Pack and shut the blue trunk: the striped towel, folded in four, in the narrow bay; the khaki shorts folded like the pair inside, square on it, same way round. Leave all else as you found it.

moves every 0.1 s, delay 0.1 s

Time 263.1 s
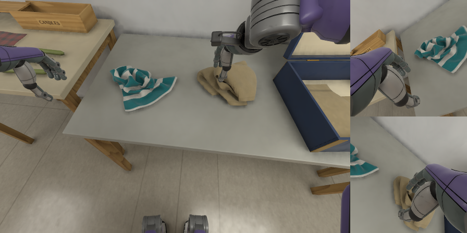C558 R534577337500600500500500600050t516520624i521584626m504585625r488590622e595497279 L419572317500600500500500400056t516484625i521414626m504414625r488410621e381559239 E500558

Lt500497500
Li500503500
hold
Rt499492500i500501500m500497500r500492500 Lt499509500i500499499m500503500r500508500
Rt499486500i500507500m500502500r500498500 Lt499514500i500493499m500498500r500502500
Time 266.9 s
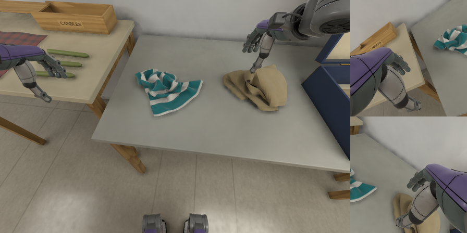C558 R560569344491599511503489599070t515504625i521589626m504589625r488589622e610494259 L420572318500600500500500400070t515495624i521411626m504411625r488410622e381559239 E500558

R537491501508500508500e520509468
R535492499509499509500e520514467
R532494497510498510500e519519467
R528497496511497511500e517524470
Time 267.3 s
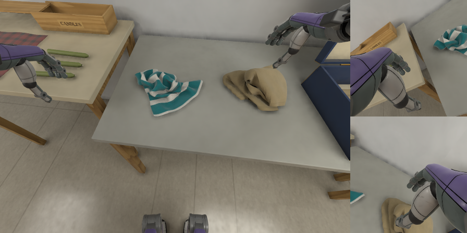C558 R575565344478595523504477597070t515504625i521589626m504589625r488589622e618500245 L420572318500600500500500400070t515495624i521411626m504411625r488410622e381559239 E500558

R522498496512496512500e516528471
R515501495514496512500e514533474
R507503496516495513500e512540478
R498504497517493513500e509543484
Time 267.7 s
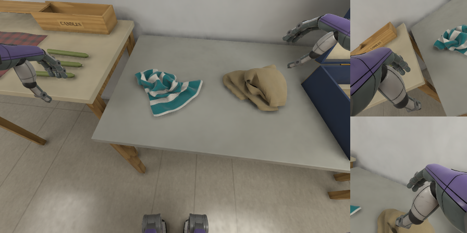C558 R583564343463585537504461592070t515504625i521589626m504589625r488589622e623510236 L420572318500600500500500400070t515495624i521411626m504411625r488410622e381559239 E500558

R489504499518492513500
R479503500519491514500
R469501501521490514500e498548505
R460498501523490514500e494545515
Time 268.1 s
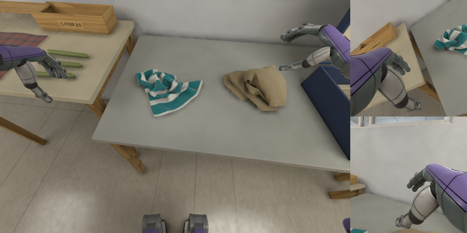C558 R577565343442563552504438579070t515504625i521589626m504589625r488589622e626530232 L420572318500600500500500400070t515495624i521411626m504411625r488410622e381559239 E500558

R452492502523490514500e490541523
R446491503523489512500e486540530
R441490509522491508500e481536539
R437492522518495501500e474532548
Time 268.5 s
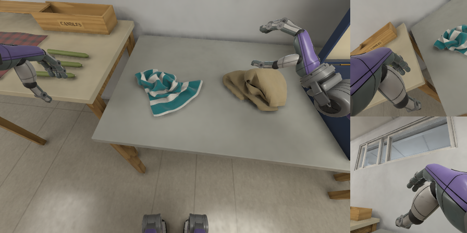C558 R553560344422526557508414550070t515504625i521589626m504589625r488589622e619552246 L420572318500600500500500400070t515495624i521411626m504411625r488410622e381559239 E500558

R441499541510501490500e469526550
R452508553502506481500e468519547
R470514553495509477500
R484516544490509478500
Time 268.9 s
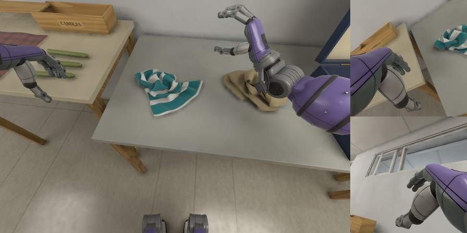C558 R531560360427529562496408538070t515504625i521589626m504589625r488589622e609560262 L420572318500600500500500400070t515495624i521411626m504411625r488410622e381559239 E500558

R490518538488508478500
R493518531487505480500
R494519525486503480500e477506519
R496518517486502481500e476510516
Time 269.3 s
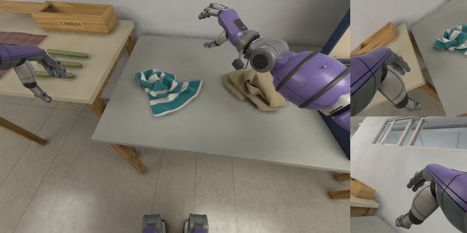C558 R525568377446558561473420553070t515504625i521589626m504589625r488589622e599561274 L420572318500600500500500400070t515495624i521411626m504411625r488410622e381559239 E500558

R495519510486499483500e477507515
R496515506487497484500e479502515
R496514501487495485500e481500514
R496513498488494485500e482499513
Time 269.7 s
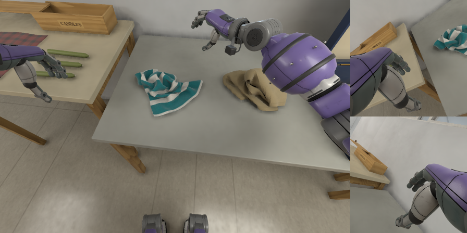C558 R523576382464581546453441566070t515504625i521589626m504590625r488589622e589564281 L420572318500600500500500400070t515495624i521411626m504411625r488410622e381559239 E500558

R497511495489493486500e482498513
R499511492489492487500e484498511
R501509490490491488500e485497510
R502507490491491489500e487496509
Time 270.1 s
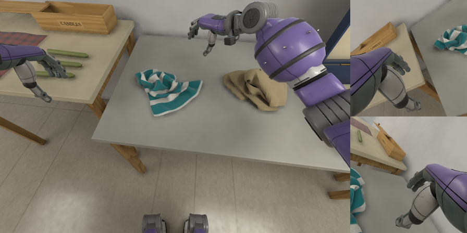C558 R522582378480595525434468568070t515504625i521589626m504590625r488589622e580563287 L420572318500600500500500400070t515495624i521411626m504411625r488410622e381559239 E500558

R503507489491491490500e488496508
R503507488491491491500e489496507
R503504489492491492500e490496506
R503503490494492493500e492497505
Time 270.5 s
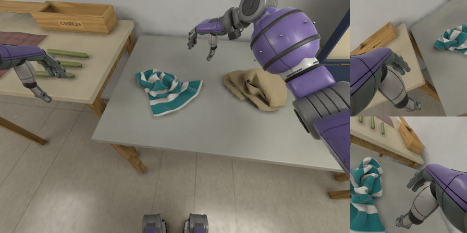C558 R524586373491599511421487560070t515504625i521589626m504590625r488589622e575561290 L420572318500600500500500400070t515495624i521411626m504411625r488410622e381559239 E500558

R503503491495493494500e493497504
R503501493495494496500e494497504
R502501494496496497500e496498503
R501501495497497498500e497499502
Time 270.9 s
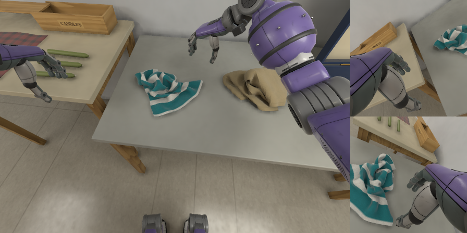C558 R525587369498600503415496553070t515504625i521589626m504590625r488589622e573561292 L420572318500600500500500400070t515495624i521411626m504411625r488410622e381559239 E500558

R501500497
R501501499499499499500
R500500500
hold
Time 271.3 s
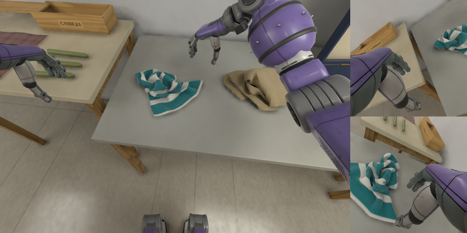C558 R526587367500600500414500551070t515504625i521589626m504590625r488589622e572560292 L420572318500600500500500400070t515495624i521411626m504411625r488410622e381559239 E500558

R500500500
Rm500499500 Lt500499500i500499500m500501500r500501500
R500504500t500502500i500499500r500499500 L510506502500499500500i500501500
R500509501500499500500t500508500i500496500m500498500r500498500 L524515506500497500500i500499500
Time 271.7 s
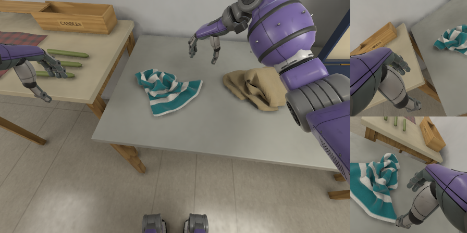C558 R526587367500600500414500550070t515505625i521589626m504589625r488589622e572560292 L421573318500600500500500400069t515495624i521411626m504411625r488411621e381559240 E500558

R500512502500498500500t500501500i500501500m500499500 L533520509500495500500t500499500r500502500
R499513502500498500500t500508500i500496500m500496500r500497500 L536521510500495500500t501493500i500501500m500502500r500503500
R499513501500498500500t500499500i500498500m500498500r500498500 L537521510500495500500t500498500m500503500
R499513501t500504500m500499500r500497500 L536521509500495500500t500498500i500503500m500503500r500502500
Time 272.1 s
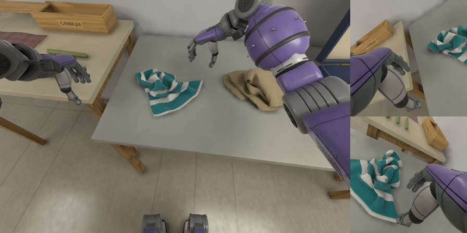C558 R525592368500600500412500548061t515510625i521587626m504586625r488587622e571561292 L434581321500600500507500400065t515491624i521411626m504412625r488413621e386565248 E500558

R500513501500499500500t500510499i500494500m500497500 L536521509501496500500i500503500m500503500r500502500
R500513501500498500500t500501500i500499500m500499500r500498500 L536521509501496500500t500499500i500503500r500502500
R499512501500498500500t500506500i500496500m500496500 L535521509500495500500t500498500i500503500m500502500r500502500
R499513502500498500500t500495500i500499500r500498500 L536522510500495500500t500497500i500501500r500503500
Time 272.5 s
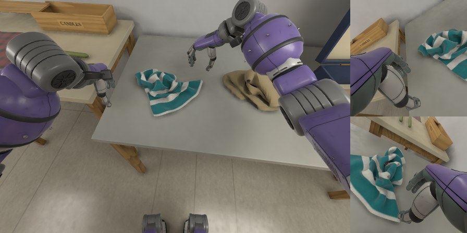C558 R525598369500600500411500546054t515515625i521583626m504584625r488584622e569563292 L452591326500600500515500401060t515490624i521415626m504416625r488415621e402577261 E500558

R499513502t500497500i500499500 L536521510500495500500t501488499i500505499m500504499
R499513501500498500500t500497500i500499500m500498500r500497500 L536521509500496500500t500498500i500503500m500502500
R499513501 L537521509500496500500t500495500i500503500m500503500r500502500
R499512502501498500500r500499500 L536521509501495500500t499503500m500500501r500501500
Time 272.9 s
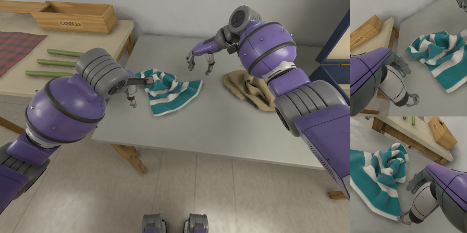C558 R525603369500600500410500544054t515513624i521581626m504581625r488582622e568564292 L466599330500600499521500402051t515484624i521418625m504418625r488418622e413583266 E500558

R500513502t500503500i500499500r500498500 L535521509501495500500t500499500i500501500r500502500
R500513501500498500500t501508499i500496499m500498499 L535521509500495499500t500502500i500502500m500501500
R500509500t500503500i500498500m500499500 L526516506
Rt500499500 L511507503501499500500
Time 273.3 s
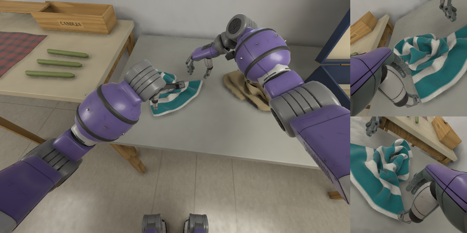C558 R525609370500600500409500541046t515518624i521578625m504580625r488580622e565564292 L482609334500600499529499404050t515485624i521420626m504420625r488420622e430588271 E500558

R499500500i500501500
hold
Rt500501500i500499500m500499500 Li500501500
R500505500501498500500t500501500m500498500r500499500 L500505500t500497500i500502500m500501500r500502500
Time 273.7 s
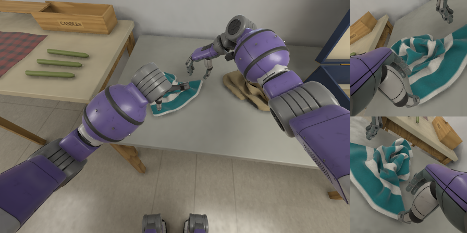C558 R525609370500600500409500541050t515515624i521579625m504580625r488580622e565564292 L483609334500600500529500404050t515486624i521421626m504420625r488420622e431588271 E500558

R499512500502495500500m500499500 L501512501t500492499i500504499m500502499r500503500
R498516499502493499500t500502500i500499500r500498500 L501516502500499500500t500499500i500501500m500501500e499502497
R498517499503492499500t500507499i500496499m500498499r500497500 L501516502t500493500i500505500m500503500r500503500e499501497
R498517499503492499500t500502500i500499500m500499500 L501517503500499500500t500501500i500501500
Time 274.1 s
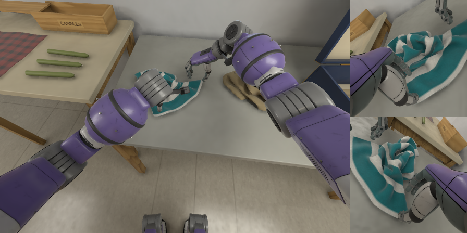C558 R524614370501600503406500534047t515516624i521577625m504579625r488578622e564565292 L483614334500600500530500404044t515481624i521423625m504421625r488422622e431589270 E500558

R498517499503493499500t500508499i500495500m500497500 L501517502t500497500i500502500m500501500
R498514500502495499500t500498500i500500501 L501514501t500503500i500499500m500502500
R500509500t500504500i500497500m500499500 L500509500
R500505500t500496501i500502500m500499500 L500505500
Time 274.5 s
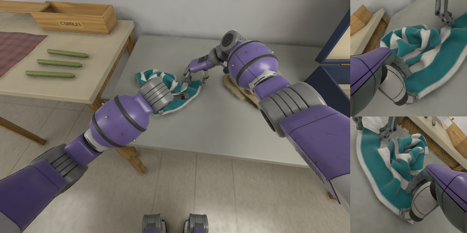C558 R523621370502600507403500525039t515521624i521574626m504576625r488576622e560565293 L483621335500600500530500405041t515481624i521425625m504424625r488424622e431590268 E500558

R500505500i500501500 L500505500
R500506500 L500505501
R500505500 L500505501
R500505500i500502500 L500504500
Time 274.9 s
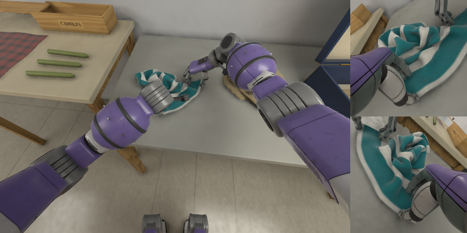C558 R523623370501600507403499525041t515519625i521574625m504575625r488576622e559565293 L483623336500600500530500405042t515482624i521425625m504425625r488424622e431591267 E500558

Lm500499500
Rm499501500
Ri501504500
Ri501504501 Lt500499501m499499501
Li500499500
R501504499t500502499i500501501m500498500r500498500 Lt500498500i500501500m500501501r500502500
R501504499t500506499i500499500m501499500r500494500 Lt501493499i500504500m500502500r500507500
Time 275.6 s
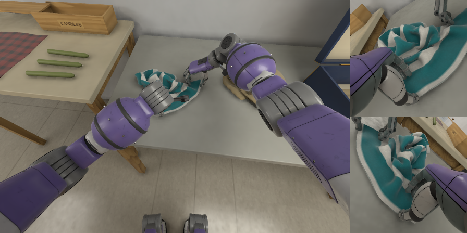C558 R523623370501600507403499525041t515518625i521574625m503576625r488576622e559565293 L483623336500600501530501405042t515482625i521425625m504425625r488424622e431591267 E500558

Rt500512498i500496499m501497499 Lt501485497i500509499m500504499
Rt501515497i500493499m500496499 Lt501483496i500510498m500505498
Rt501514497i500492499m500495499r500498500 Lt501487497i500509498m500505499r500503500
R502503499t501513497i500491499m500495500r500497500 Lt500495499i500505499m500504500r500504500
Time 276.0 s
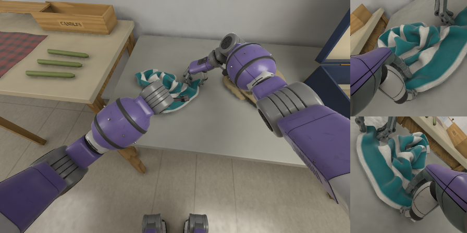C558 R523623370501600507403499525028t515529623i521571624m504573624r488571622e559566293 L483623336500600501530501405024t516469622i521432624m504429624r488431622e431591267 E500558

Rt501510497i500491498m500495499r500496500
Rt500506499i500493499m500496500r500496500 Lt500499500i500502500m500502500r500504500
R501502500t500502500m500496500r500496500 Lt500498500i500503500m500502500
Rt500500501i500498500 Lt500494499i500505500m500503500
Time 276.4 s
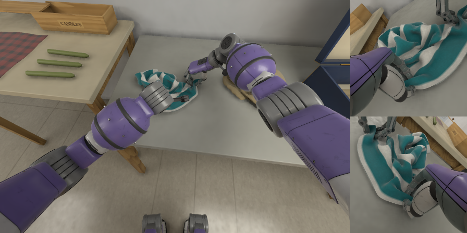C558 R523623370501600507403499525008t517541620i521562623m504567624r488567622e559566293 L483624336500600500530501405015t516464621i521436624m504433624r488435622e431591267 E500558

Rt499498501i500499500r500496500 Lt500495499m500503500r500502500
Rt499498501 Lt500495499i500504499m500503500r500503500
Ri500499501m500499500 Lt500496499i500504499m500503500r500503500
Rt500500501i500498500 Lt500495499i500505499m500503500r500503500
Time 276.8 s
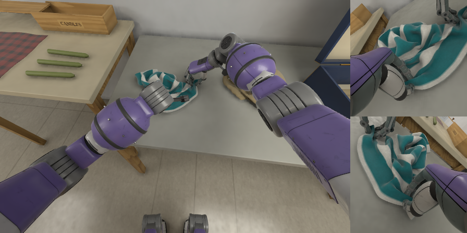C558 R523623370501600507403499525008t516540621i521562623m504565624r488562622e559565293 L483624336500600500530501405007t516460621i521440624m504436623r488438622e431591267 E500558

Rt501508497i500494499m500496499r499499500 Lt501492497i500507498m500504500
Rt501515494i499490497m500494498r499498500 Lt501489496i500508498m500505500r500502500
Rt502519491i499487496m500493498r500498500 Lt502484493i499511496m500506498r500502500
Rt502519491i499487495m500494498r500498500 Lt502482492i499512496m501506498
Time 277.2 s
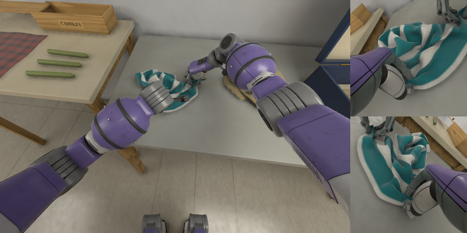C558 R523623370501600507403499525004t516542621i521560624m504562624r487561622e559565293 L483624336500600500530500405004t516459621i521441624m504439624r488441622e431591267 E500558

Rt503521490i500486495m500494498r500498500 Lt502479490i499514495m501507498r500502500
Rt503522490m501493498 Lt503479490i500515495
Rt503522489i500485495r500498500 Lt503478489i499516494m500507498r500502500
Ri499484494m501492498r500498500 Lt503477488m500507497r500502500
Rt502523488r500498500 Lt503476488i499517493m500508497r500503500
Ri498484494m500492497 Lt503476488
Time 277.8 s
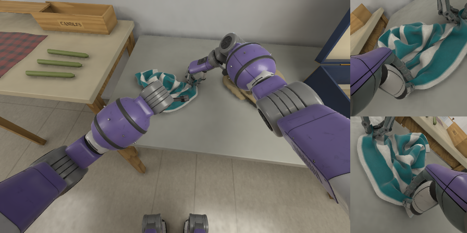C558 R523623370501600507403499525001t517543621i522559624m505560624r487557622e559565293 L483624336500600500530500405001t516458621i520442624m504442624r488444622e431591267 E500558

Rr500499500
Ri499483494m500492497r500499500 Lt503475488
Rt503524488m500492497 Li498518493
Ri500483493r500499500 Lm500508497r500501500
Rt503525488i500483493m500491497r500499500
Rt503525487 L500502500t503474487i499519492r500502500
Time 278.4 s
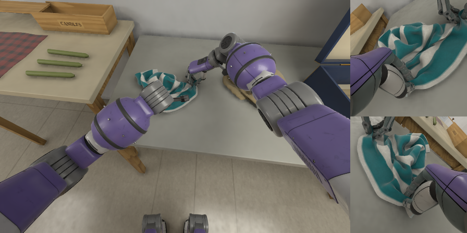C558 R523623370501600507403499525001t516543622i521558625m504559625r487555622e559565293 L483623336500600500530500405000t516458622i521442625m504444624r488447622e431591267 E500558

Rt503526487i499482493m501491496r500499500 Lm501508496
Rm501491496r500499500
Lm501509496
Ri498481492r500499500
R501502499 L500501500
R501495498499502500500 L499494500
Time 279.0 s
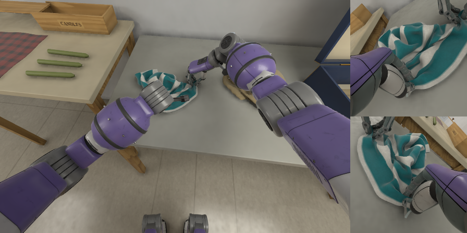C558 R523623370501600507403499525000t517543622i522558625m503557625r487554622e559565293 L483623336500600500530500405000t516458622i521442625m504444624r488448622e431591267 E500558

R501486496498505500500 L498485501i499520492
R501480496498506501500t502526486 L498478502
R500478496498506501500r500499500 L499477501t503473486
R500479496498506501500 L499478501r500501500e499493510
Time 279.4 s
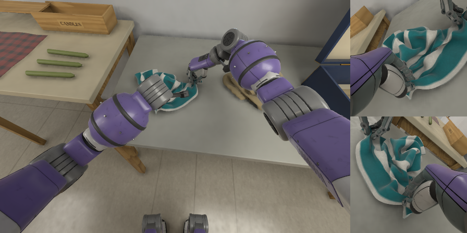C558 R523616368501600504405499532000t518543622i523558625m504556624r487553622e564567291 L483616336500600500530500405000t517458622i525444625m504444624r488448622e431589269 E500558

R501478497498506501500 L498478501
R500478496497506501500 L498478501
R500477496498507501500 L498477502
R501474494500509502500 L495474503502501500500
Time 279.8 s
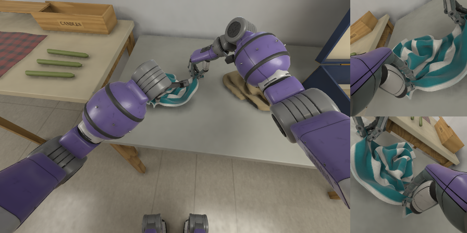C558 R523608367500600501408500539000t518543622i523558625m504556624r487552622e568567290 L482608336500600500530500405000t517458622i525444625m504444624r488449622e431587272 E500558

R501471491502512503500 L493470503504504501500
R501468489503513504500 L491468504505505502500
R501468488504513505500e520504488 L490468504506505501500
R501467489504513505500 L490468504506505501500
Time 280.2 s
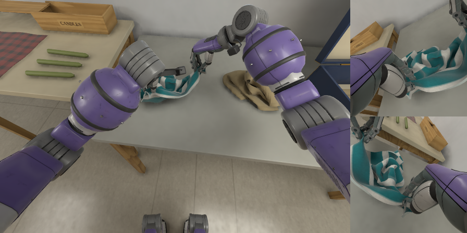C558 R523595363497600504416495554000t517543622i523558625m504556624r487552622e574569286 L479595338499600505526505404000t517458622i525444625m504444624r488449622e429583276 E500558

R501469489503513504500 L491468504505505501500m500509496e489486509
R501468489504513504500 L491467504505505501500e489485509
R501468488504513505500 L490468504506505501500e490486508
R501469488503513505500 L491468504506505501500
